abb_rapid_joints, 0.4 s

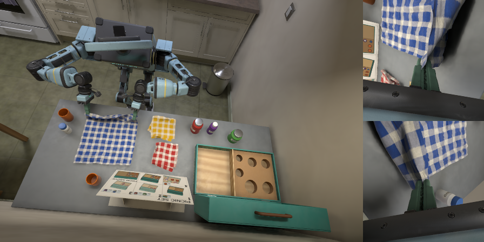R joints 127 44 -74 126 -117 95 -12, 543 -160 92, 59 3 -81, 81 -1 59, 3. L joints 141 42 -90 125 -112 79 -7, 542 121 92, 58 -15 -80, -81 1 -59, 2. Torso joints 226. Base. Camera 1021 317 1111, -44 9 -90, -8 99 13
T_ROB_R: MoveAbsJ [127.3,43.5,-74.4,126.1,-117.0,94.6,-12.2], vmax, fine, tool0;
T_ROB_R: g_MoveTo 2.7;
T_ROB_L: MoveAbsJ [141.3,42.2,-90.5,125.3,-111.9,78.6,-7.1], vmax, fine, tool0;
T_ROB_L: g_MoveTo 2.0;
Set_torso [226.0];
Set_base [0.0,0.0,0.0];

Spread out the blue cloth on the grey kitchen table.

T_ROB_R: MoveAbsJ [124.8,44.0,-77.5,132.2,-116.6,96.8,-5.9], vmax, fine, tool0;
T_ROB_R: g_MoveTo 5.3;
T_ROB_L: MoveAbsJ [138.9,41.4,-92.7,131.3,-112.5,82.0,-0.1], vmax, fine, tool0;
T_ROB_L: g_MoveTo 0.4;
Set_torso [227.5];
Set_base [0.1,0.0,0.0];
